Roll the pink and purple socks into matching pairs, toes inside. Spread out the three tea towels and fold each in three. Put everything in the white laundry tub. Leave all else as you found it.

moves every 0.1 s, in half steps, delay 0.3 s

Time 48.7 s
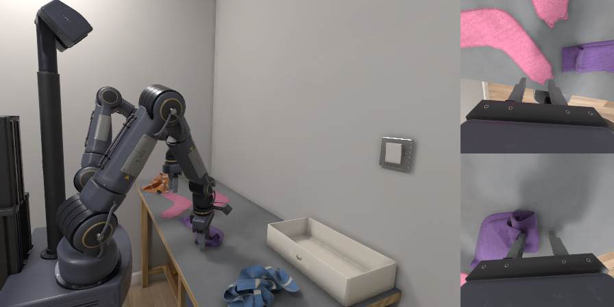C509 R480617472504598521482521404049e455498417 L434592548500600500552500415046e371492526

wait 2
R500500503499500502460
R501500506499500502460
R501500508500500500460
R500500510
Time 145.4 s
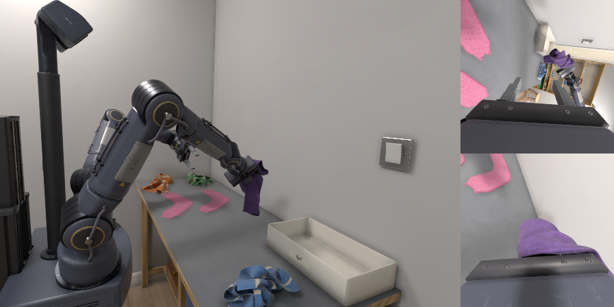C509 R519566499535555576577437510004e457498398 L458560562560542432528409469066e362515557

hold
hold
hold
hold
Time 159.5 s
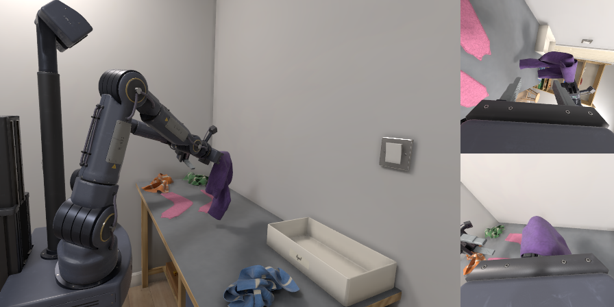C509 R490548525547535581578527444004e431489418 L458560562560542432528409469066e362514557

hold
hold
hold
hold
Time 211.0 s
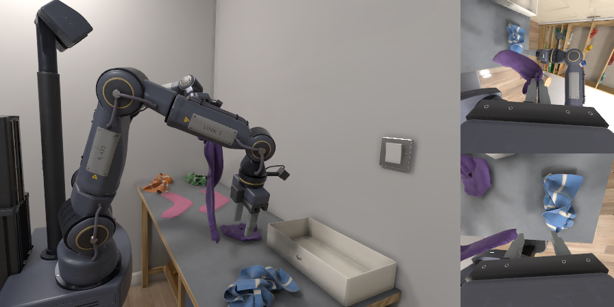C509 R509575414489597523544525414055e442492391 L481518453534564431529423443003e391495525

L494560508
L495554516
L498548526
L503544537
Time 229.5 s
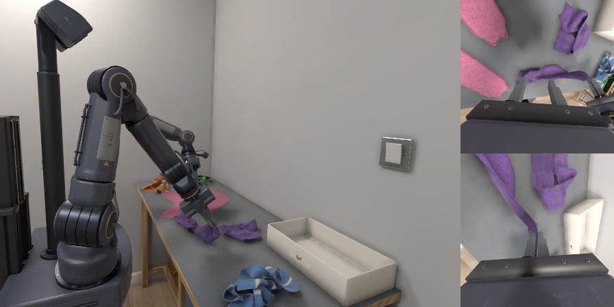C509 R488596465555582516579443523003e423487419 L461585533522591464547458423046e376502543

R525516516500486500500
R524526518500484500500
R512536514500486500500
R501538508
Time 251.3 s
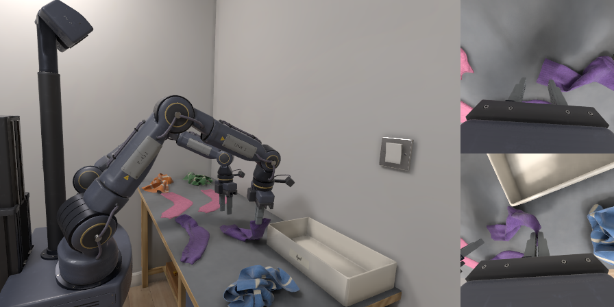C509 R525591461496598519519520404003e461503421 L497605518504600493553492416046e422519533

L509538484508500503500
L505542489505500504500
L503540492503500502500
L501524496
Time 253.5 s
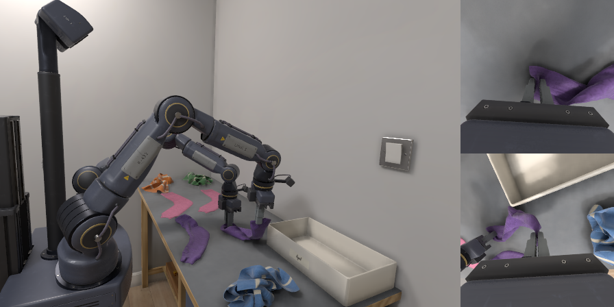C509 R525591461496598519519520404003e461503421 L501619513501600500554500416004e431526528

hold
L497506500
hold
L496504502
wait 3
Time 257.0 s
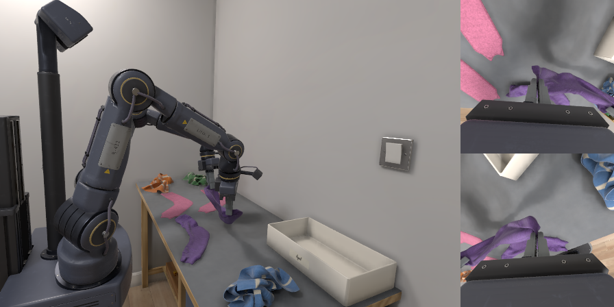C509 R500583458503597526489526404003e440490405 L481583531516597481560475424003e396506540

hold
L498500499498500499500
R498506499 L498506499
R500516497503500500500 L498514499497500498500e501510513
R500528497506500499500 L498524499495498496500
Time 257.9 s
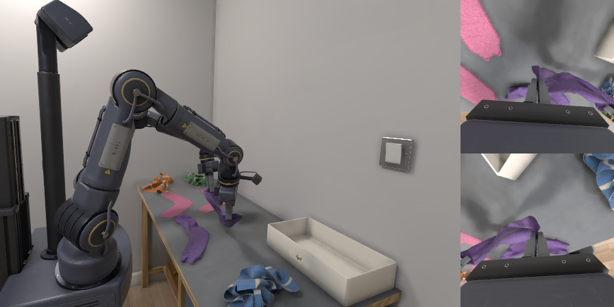C509 R500589458504595530489530405003e442491405 L481589531518596477560471425003e395508543

R476532492 L474530491
R465528490 L463526490
R457526488 L457526488
R455522487 L457524488
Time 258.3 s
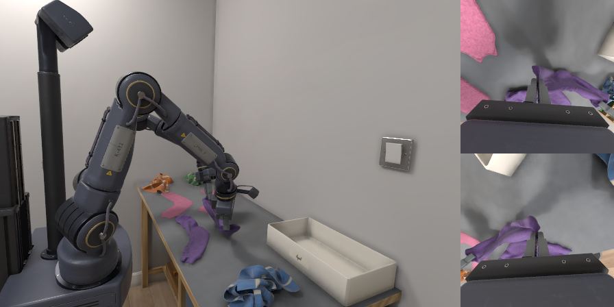C509 R497597457505594534489534407003e444491405 L477597529521594473559466427003e394509546

R458522487 L458522487
R458522487 L458522487
R455522487 L457522488
R457522488 L458522490
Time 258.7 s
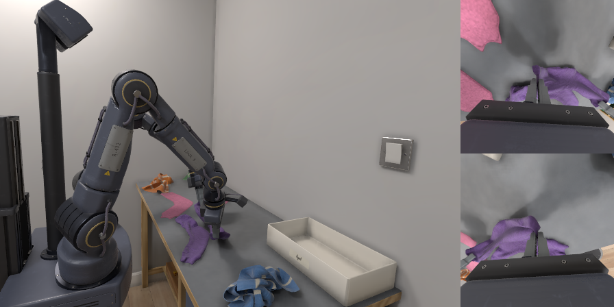C509 R488603455505594534489534407003e442491402 L468603527521594473559466427003e389507545

R459524488 L459524488
R459524488502500501500 L459524488
R459526488 L459526488
R464526489 L463526490
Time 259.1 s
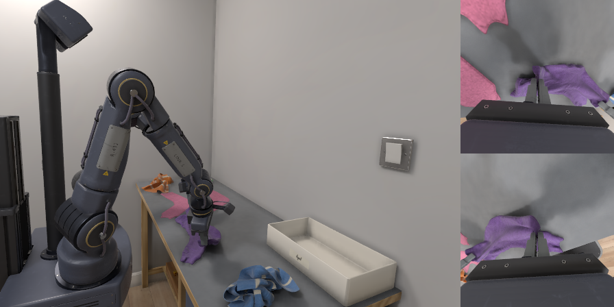C509 R479608452505594534489534407003e441490401 L459608525521594473559466427003e385505545

R467526491 L467526491
R476520492 L476518492
R485512494 L485512494
R491506496 L492506497
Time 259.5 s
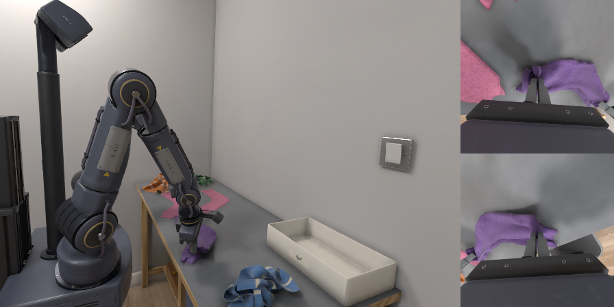C509 R471614450505594535489535407003e443491400 L451614522521594473559466427003e383505545

L496502499
hold
hold
hold
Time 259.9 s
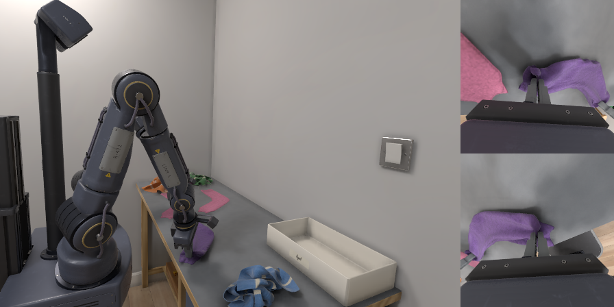C509 R469616449505594535489535407003e444492400 L450616522521594473559466427003e382505545

R501494513500500500538 L507494490498500499539
R501490523 L513492482
R502492521 L514492481500500500500
R499494514 L511492485
R500496507
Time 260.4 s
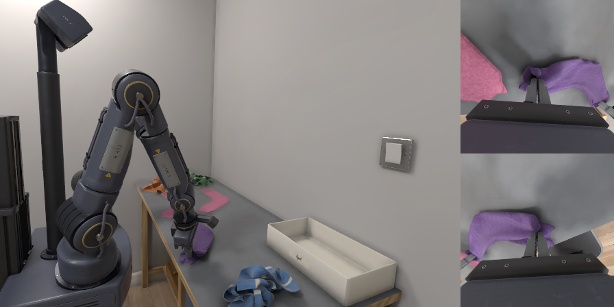C509 R469615451504594534489535407003e443491402 L450615521521594472559465427005e383505545

L500498497
hold
hold
R498498499
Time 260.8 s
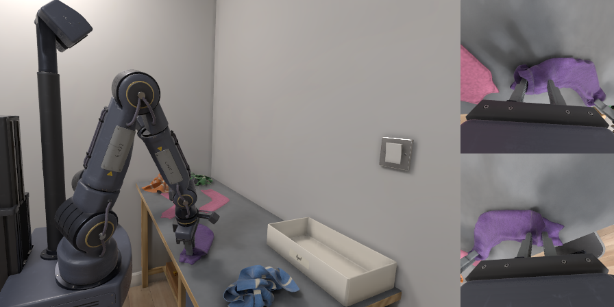C509 R470614454504594534489535407035e443491404 L452614518521594473559465427042e384505544

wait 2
R498500486 L493498507
R497502473 L484498518501500498500
R494504461 L474496528e470500508
R492502453497500500500 L467492538e463498507
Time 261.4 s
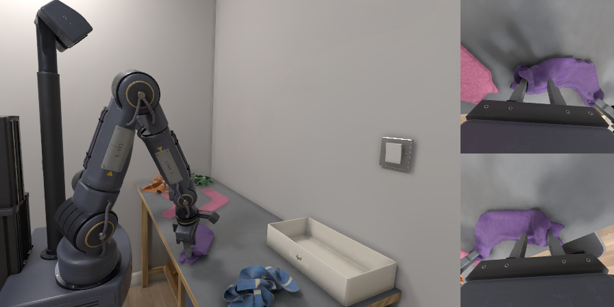C509 R470614454504594534489535407041e443491403 L452614519521594473559465427042e384505544

R494488451494500501500 L465476541e455488494
R494476456492500501500 L467458538502502501500e450480481
R494470474492500501500 L481448523502504501500
R498472489492500501500 L497446510500506500500
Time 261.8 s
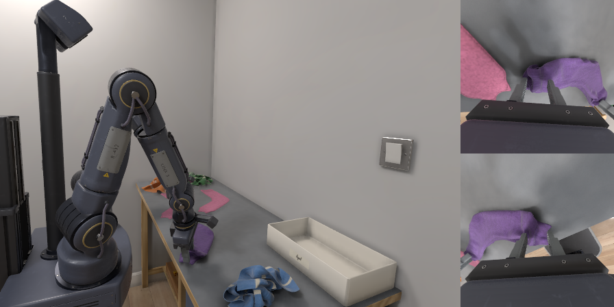C509 R469615445504594533489534406041e440490396 L447613526522594473558465427042e376503544

R501474498492500501500e474492501 L514444508500508500500
R500476500490500500500 L523444509500508500500
R499476504490500500500 L531444512500508500500
R500478507492500501500 L537444517500508500500
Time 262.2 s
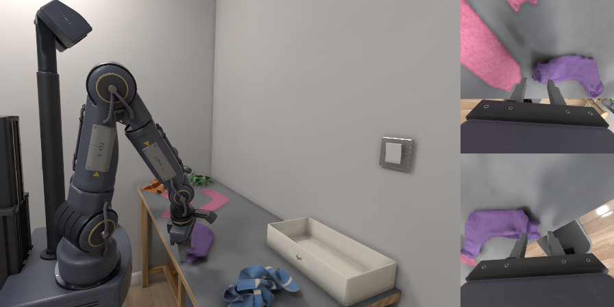C509 R468609440503596528489528405041e432488393 L444602531521594473556466425042e369499540

R500480510492500501500 L543446519500506500500
R501482513493500500500 L546450518500506500500
R499486512494500501500 L537462514500506500500
R500490510 L527474510
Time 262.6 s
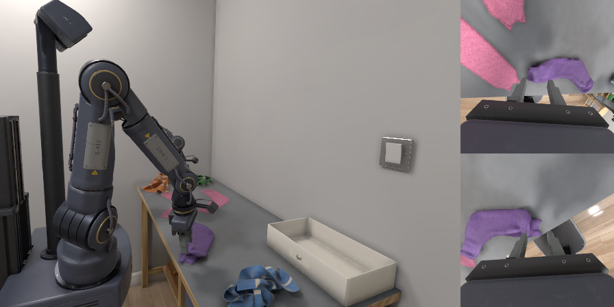C509 R468604442502598521488521403041e429488394 L451590534519594472551466421042e372500540

R499496504498500499500 L514488505
hold
L498498499
hold
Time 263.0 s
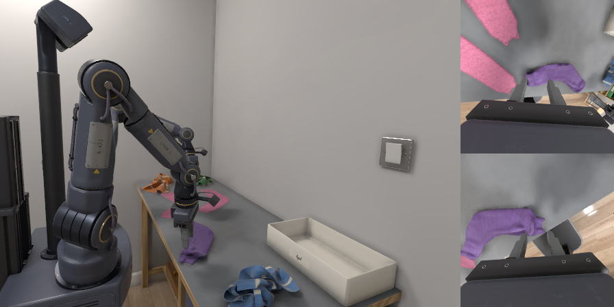C509 R469601444502598517488517402041e429487395 L459583537518594471549466420042e376501542

R499500502499500502514
R500510507496500502500
R501522513492498501500
R501532516487498501500
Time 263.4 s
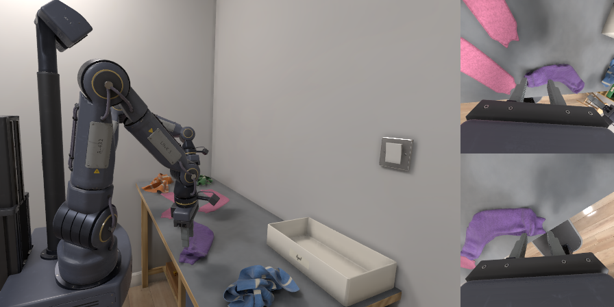C509 R469601444502599517488517402041e429487396 L459582537518594471549466420042e376501542

R501540516484500501500
R499546512486500502500
R499546504489500502500
R500538500492500501500
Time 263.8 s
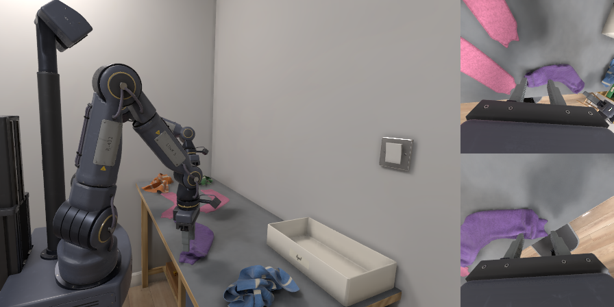C509 R469608448501600507489507401055e432488411 L459582537518594471549466420042e376501542

R500530500494500501500
R498516499
R498504499
hold
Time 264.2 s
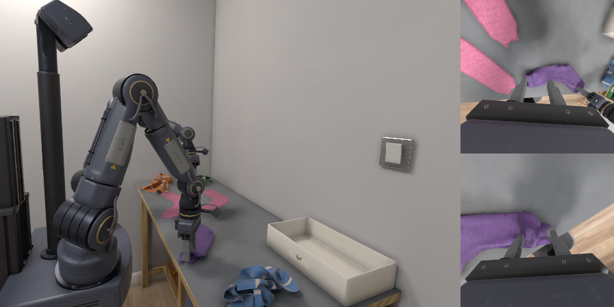C509 R469617449499600500489500401055e437492424 L459582537518594471549466420042e376501542

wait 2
R500502497
R500504497
R498504499
R498504499
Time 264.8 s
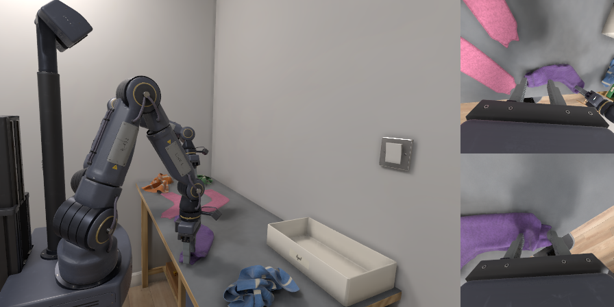C509 R469618449499600500489500401055e438492424 L459582537518594471549466420042e376501542

R498504499
hold
R498502499
hold
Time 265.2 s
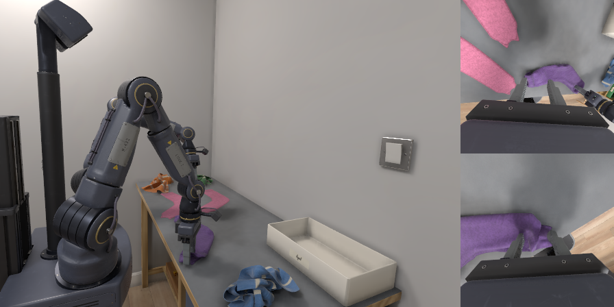C509 R469619449499600500489500401055e438492425 L459582537518594471549466420042e376501542

hold
R498502499500500500460
R500502503500500500460
R501502508498500499460
R501502513
R499502514500500500460
R501502513499500502464
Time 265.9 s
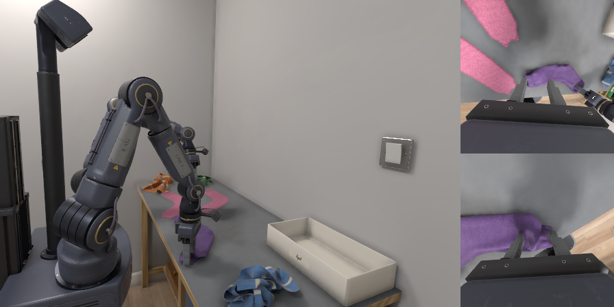C509 R470619450500600501489501401050e438493426 L459582537518594471549466420042e376501542

R501502513
R500502510
R500504510
hold
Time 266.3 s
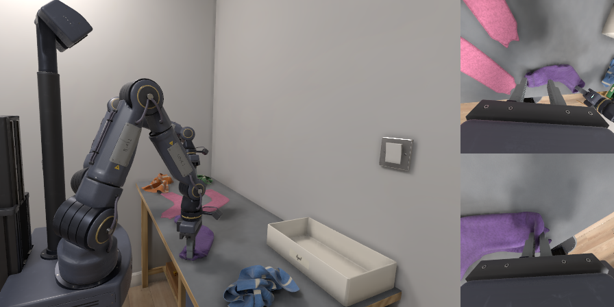C509 R470619453499600500489500401004e438493428 L459582537518594471549466420042e376501542

hold
R499502502
hold
hold
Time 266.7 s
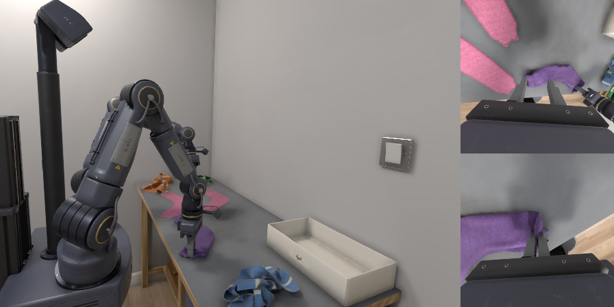C509 R470619454499600500489500401004e438494429 L459582537518594471549466420042e376501542

R500504500
hold
hold
hold
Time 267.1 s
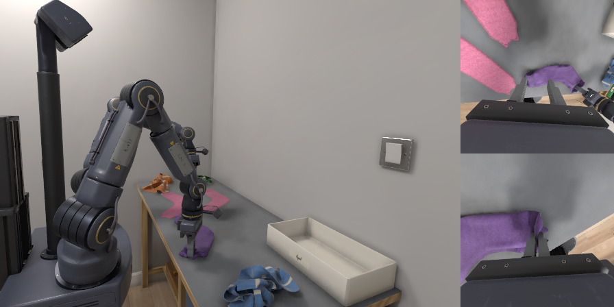C509 R470619455499600500489500401004e438494429 L459582537518594471549466420042e376501542

R500492503498500499500
R501480506493500500500
R501472508486500499500 L498498499
R501468513480500500500
R500468517473500503500
R502470521470500503500
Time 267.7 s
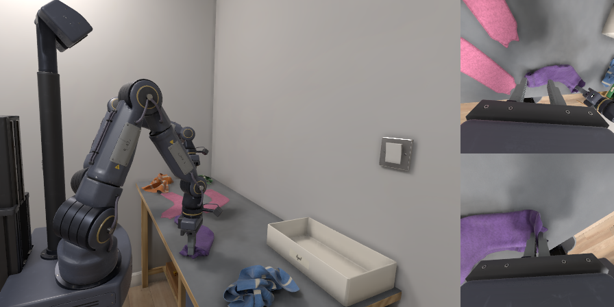C509 R470616456499600496489496401004e435493431 L459583537518594471549466420042e376501542

R502478521473500503500
R500484520479500502500
R500492510489500502500
hold
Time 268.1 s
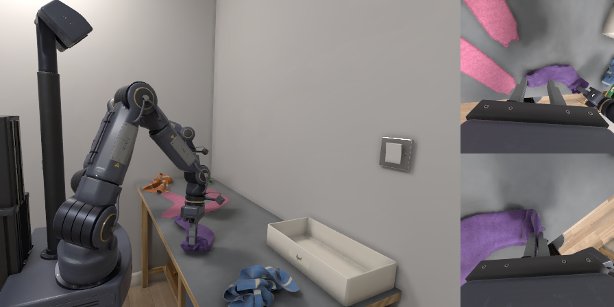C509 R471610460498597477489477403004e430496440 L459582537518594471549466420042e376501542

R500500497
hold
hold
hold
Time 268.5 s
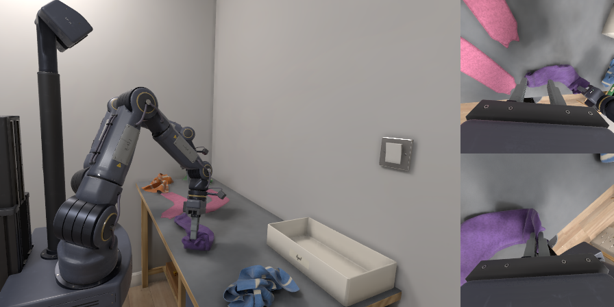C509 R471608462497595470489469405004e430498443 L459582537518594471549466420042e376501542

hold
R501500496
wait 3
R499492504494500501500
R500484510487500501500
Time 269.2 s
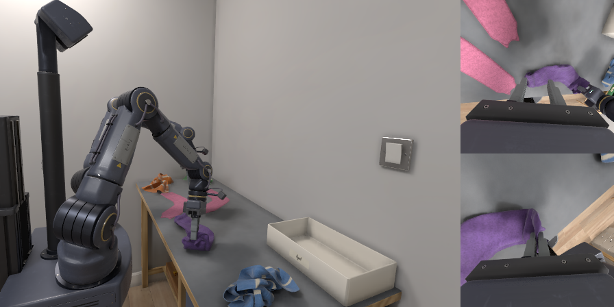C509 R471609462497595470489470405004e430498443 L459582537518594471549466420042e376501542

R500480517482500502500
R501478523476500502500
R502482528470500503500
R504490532468500504500
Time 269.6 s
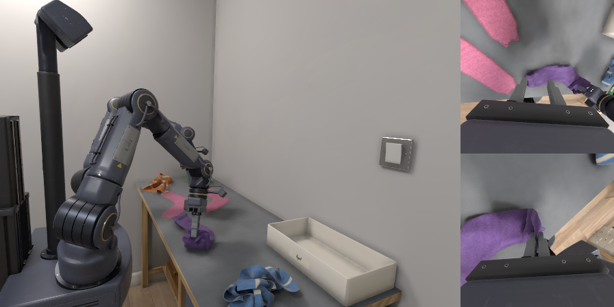C509 R471606464496593462489462408004e429500447 L459582537518594471549466420042e376501542

R503502537469498505500
R502512538470500503500
R502518528472500502500
R503522517473500503500
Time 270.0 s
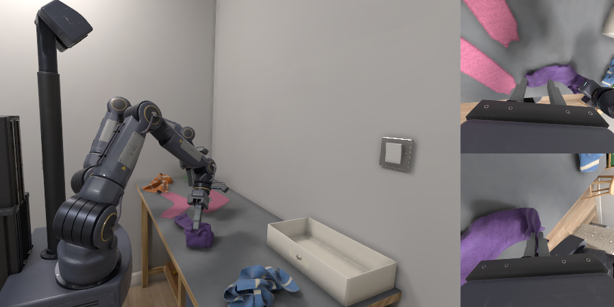C509 R472604473493580440491440421004e430511460 L459583537518594471549466420042e376501542

R501528506475500504500
R500532500479500502500
R500528497484500501500
R498520496492500501500
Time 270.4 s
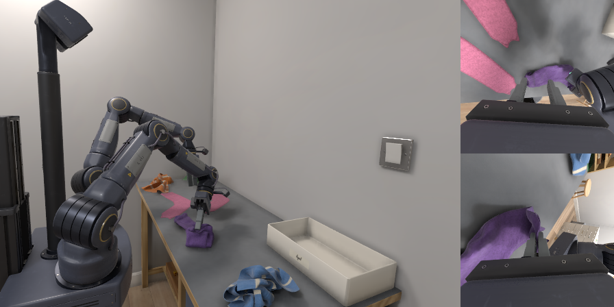C509 R473609477492568427492426433004e433525472 L459583537518594471549466420042e375501542

R498510496497500500500
hold
hold
hold
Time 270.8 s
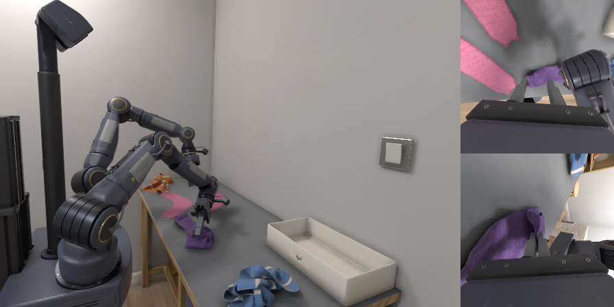C509 R472614477491562422493421439004e434532475 L459582537518594471549466420042e375501542

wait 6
R499490492500500500540
R499482484500500500540
R497482483500500500540
R498484486500500500540
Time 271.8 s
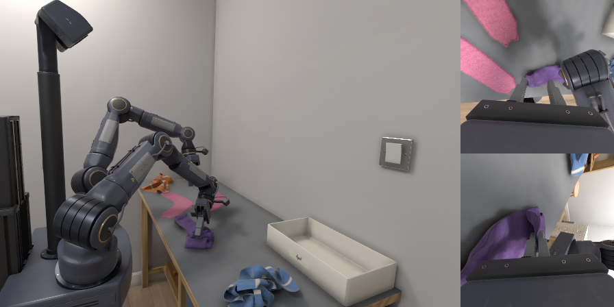C509 R472612476491562422493421438004e434531475 L459583537518594471549466420042e376501542

R498486489500500500537
R499488492
R497492493
hold
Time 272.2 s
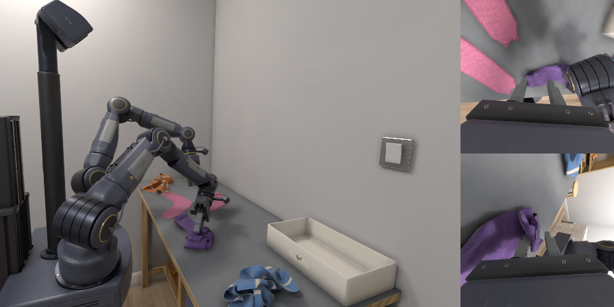C509 R472610473491562422493421438045e433527473 L459583537518594471549466420042e376501542

hold
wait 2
R501492508 L489492512500500500513
R503484520 L478484526
R502474531 L466476540
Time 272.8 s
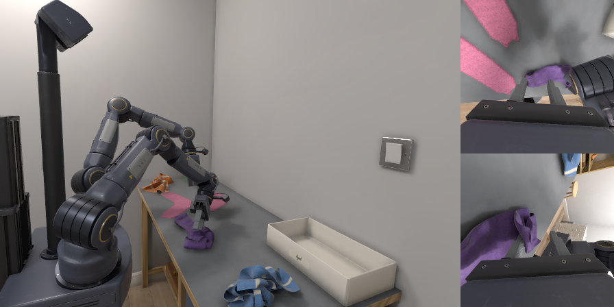C509 R472609473491562422493421439053e433527473 L459583537518594471549466420042e376501542

R503466534 L461474543
R501460523510500500500 L470482528502504501500
R500460507521500498500 L484492505505506504500
R498460496528500496500 L494496488508506503500
